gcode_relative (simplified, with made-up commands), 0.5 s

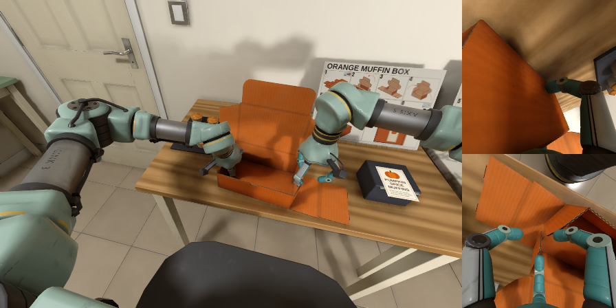R 508 -114 83, 0 0 -100, 9 100 0, 53, tips 0 -37 139, 29 17 138, -29 17 138. L 562 131 21, 48 -5 -88, 15 99 2, 5, tips 0 19 133, 5 -3 132, -7 -3 132. Base. Head 14 44. Camera 106 20 524, 70 17 -70, 24 -97 0

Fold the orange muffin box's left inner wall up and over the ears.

T1 G91 G1 X0.0 Y0.0 Z0.0 A0.0 B0.0 C0.0 S66.3
T1 M100 (index) 3.5 2.0 1.3
T1 M100 (middle) -3.1 0.9 1.4
T2 G91 G1 X0.0 Y0.0 Z0.0 A0.0 B0.0 C0.0 S0.0
